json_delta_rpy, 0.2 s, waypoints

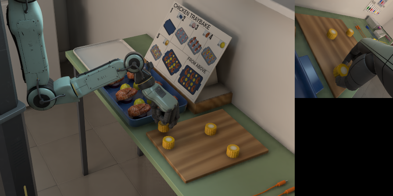R 382 -326 917, 0 0 -100, 16 -99 0, 21, tips 20 28 148, 20 84 150, 8 52 82, -13 49 73. Base. Camera -662 -1079 1900, 64 52 -56, 64 -77 2

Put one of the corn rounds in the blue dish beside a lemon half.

{"arm": {"position": {"x": 26.1, "y": 27.5, "z": 20.9}, "rotation": {"roll": 0.1, "pitch": 0.1, "yaw": 0.1}, "grip": 0.06, "thumb": {"thumb_x": 0.9, "thumb_y": 9.4, "thumb_z": -1.8}, "index": {"index_x": 0.9, "index_y": -8.2, "index_z": -1.7}, "middle": {"middle_x": 0.0, "middle_y": 0.0, "middle_z": -4.0}, "ring": {"ring_x": 0.0, "ring_y": 1.0, "ring_z": -3.0}}}
